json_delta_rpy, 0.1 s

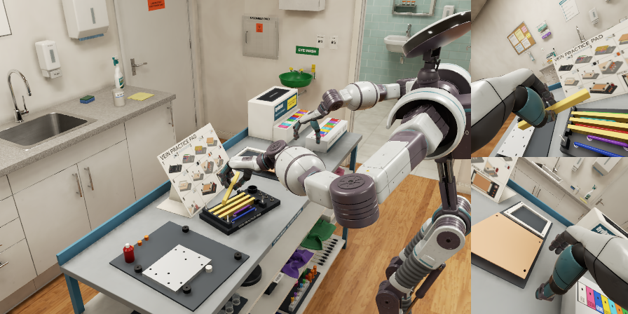R 632 -272 131, 0 0 -100, 100 -1 0, 100, tips 22 -2 153, 30 119 155, 6 119 154. L 652 438 208, 39 5 -92, -87 -32 -38, 10, tips 21 -42 153, 34 -72 155, 9 -73 154. Base. Camera -117 1633 1023, 48 -76 -44, -85 -52 -3

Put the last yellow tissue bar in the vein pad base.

{"left": {"position": {"x": -1.7, "y": -15.7, "z": -9.9}, "rotation": {"roll": 0.3, "pitch": -0.4, "yaw": -3.7}, "grip": 0.00}}
